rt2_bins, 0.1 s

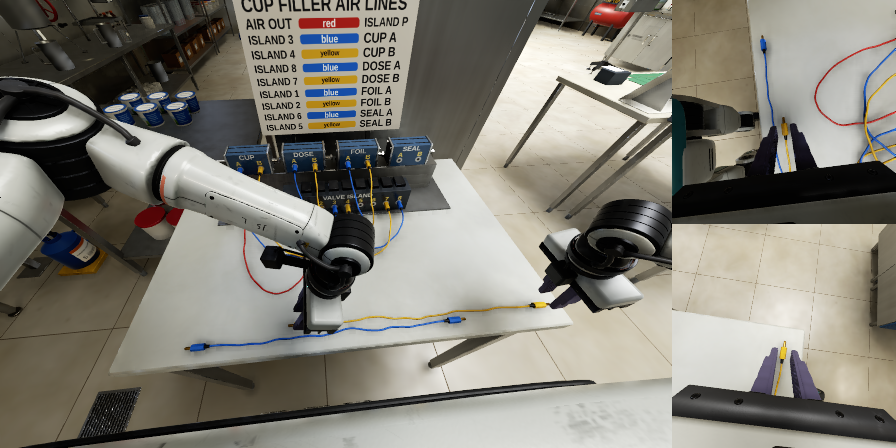R 293 -490 901, 0 -35 -94, -100 0 0, 24. L 302 51 901, 0 34 -94, 100 0 0, 24. Base. Head -5 50. Camera 147 -7 1370, 64 -6 -77, -9 -100 0

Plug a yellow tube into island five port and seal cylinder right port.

0 128 128 121 128 128 126 208 128 127 122 128 128 126 208 128 128 128 128 128
